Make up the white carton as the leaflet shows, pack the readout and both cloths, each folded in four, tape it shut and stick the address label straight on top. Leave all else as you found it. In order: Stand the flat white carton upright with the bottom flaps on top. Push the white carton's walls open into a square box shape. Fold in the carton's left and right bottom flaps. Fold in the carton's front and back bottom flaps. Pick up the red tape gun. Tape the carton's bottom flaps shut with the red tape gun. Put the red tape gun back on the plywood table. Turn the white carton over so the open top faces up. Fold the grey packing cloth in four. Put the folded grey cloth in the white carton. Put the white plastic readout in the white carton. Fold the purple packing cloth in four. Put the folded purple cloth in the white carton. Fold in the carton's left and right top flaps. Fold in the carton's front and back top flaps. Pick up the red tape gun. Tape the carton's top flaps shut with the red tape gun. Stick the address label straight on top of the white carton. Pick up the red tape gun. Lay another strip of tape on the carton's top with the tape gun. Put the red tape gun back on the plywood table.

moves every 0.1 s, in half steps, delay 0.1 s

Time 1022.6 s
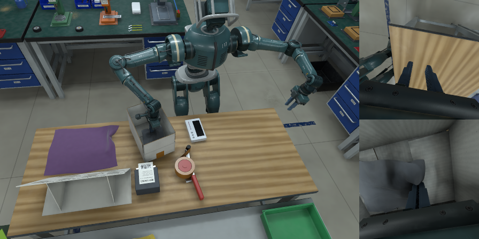C552 R476787450491599495456500590003e430704500 L681754477474597498508500400030e689702553

R499502503
hold
hold
hold
R496500506506502504500
R493500511513502506500
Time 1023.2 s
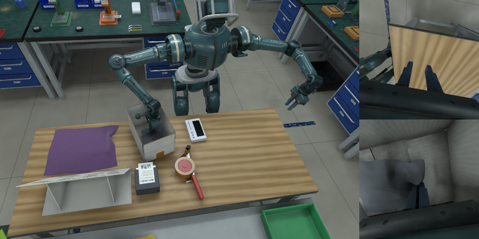C552 R476788451491599495456500590003e430704501 L681754477474597498508500400030e689702553

R491500512515502507500
R491500512515502507500
R491500512515502507500
R492498513515502507500
R492498513515502507500
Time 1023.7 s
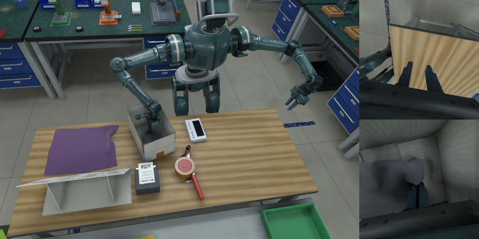C552 R474788454485598509459485590003e432706498 L681754477474597498508500400030e689702553

R492500513515502507500
R491502512518502509500
R492502513518500509500
R492500513516500509500
R494500513515502507500
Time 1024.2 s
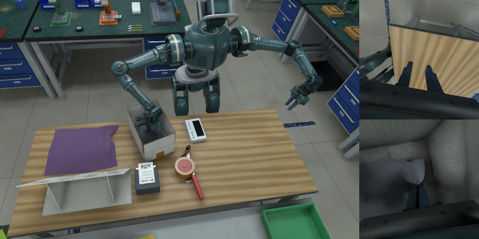C552 R471788457478594524461469587003e434710494 L681754477474597498508500400030e689702553

R496500508
hold
R498500501501500502500
hold
hold
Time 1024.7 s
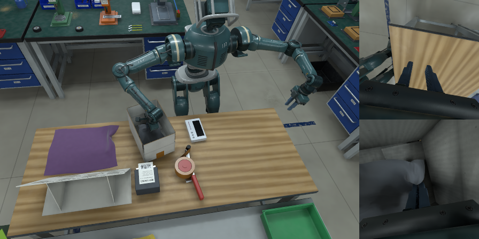C552 R470788459475592531464461585003e435711493 L681754477474597498508500400030e689702553

hold
R500500500500500500523
R501500502
R499500503
R497500503
R499500503
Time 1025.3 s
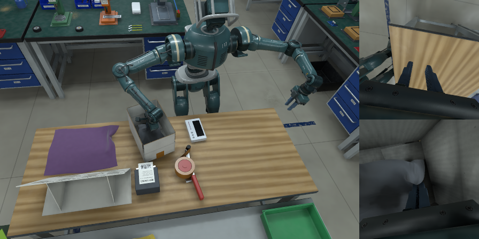C552 R470788459474592531464461585003e435711493 L681754477474597498508500400030e689702553

R499498503
R501488502
R500478500
R499472498
R501472497
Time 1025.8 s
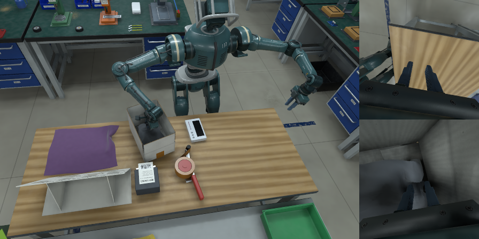C552 R470785460474592531464461585026e434710493 L681754477474597498508500400030e689702553

R501474497
R501472497499500498500
R506468487494500496500
R511462477487500494500
R514460474485498495500
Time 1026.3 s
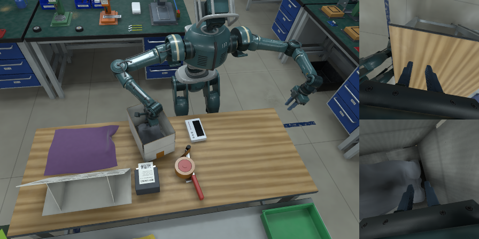C552 R471776458476593528463465586026e433707495 L681754477474597498508500400030e689702553

R516458473485498493500
R513458472485498493500
R513460472485498493500
R513460472485498493500
R514460474487498492500
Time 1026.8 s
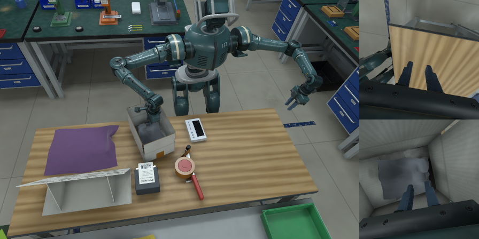C552 R475764450482598513459481589026e432704497 L681754477474597498508500400030e689702553

R514454478490500491500
R511452483493500492500
R510452486495500491500
R510450486496500489500
R510450486496500489500
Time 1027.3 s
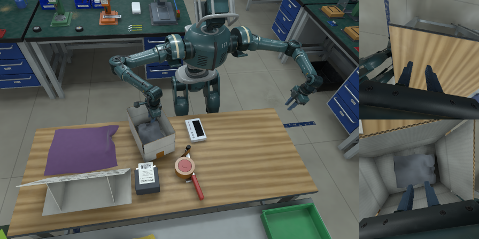C552 R478751445491599505457492590026e432703497 L681754477474597498508500400030e689702553

R510452486495500491500
R510452486495498491500
R510454486495498491500
R506472492498500494500
hold
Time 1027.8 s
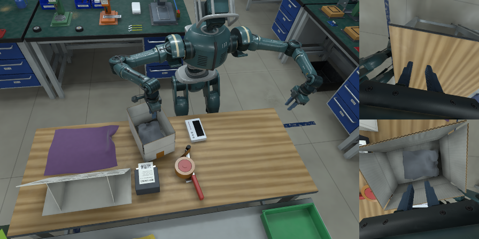C552 R481738442500600500456500590026e432702496 L681754477474597498508500400030e689702553

hold
hold
hold
R522498503500488500540e504498488
R542496506500474500540e510500475
R549494506500470500540e512502473
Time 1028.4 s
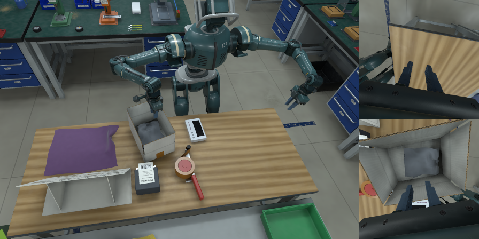C552 R484737442500600500451500587034e433701495 L681754477474597498508500400030e689702553

R547494507499470498540
R547494507499470498540
R549494508500470500540
R549494508500470500540
R549494506500470500535
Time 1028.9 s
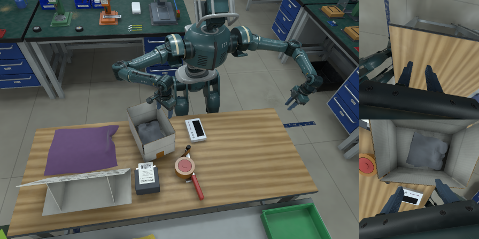C552 R498736444500600500427500569079e438703486 L681754477474597498508500400030e689702553

R547494507500470500500
R549496508502468499500
R553502511502468499500
R553510513499468498500
R554514515499466498500e528496471
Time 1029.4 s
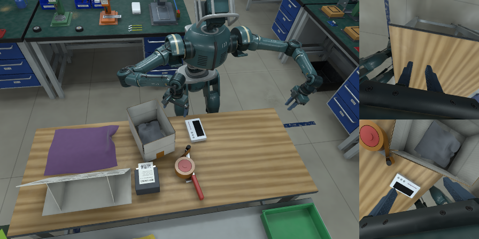C552 R512735447500600500410500544110e446705476 L681754477474597498508500400030e689702553

R556514514500466500500e528488471
R556512514500466500500 Le500498500
R556514514502466499500e539502467
R554516515502468499500e534496471
R553516513499468498500e536492475
